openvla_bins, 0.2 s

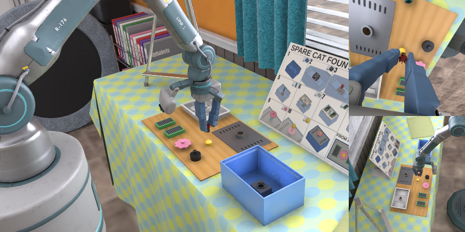R 100 35 1220, 12 86 49, -88 32 -35, 17. Camera 726, -13 -86 -49

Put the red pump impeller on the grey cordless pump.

142 133 94 127 127 129 39
